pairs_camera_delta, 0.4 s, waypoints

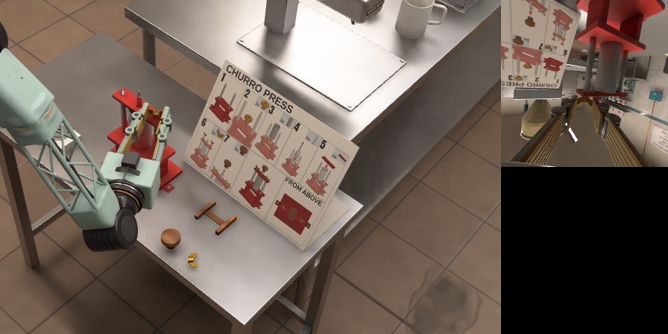R -224 -118 1773, 18 -73 66, -98 -19 6, 36. Camera 1514, 8 -66 -75

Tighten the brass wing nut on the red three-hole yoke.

position x=+0 y=+0 z=+0 rotation rx=-0.3 ry=-0.3 rz=-0.3 grip=+13
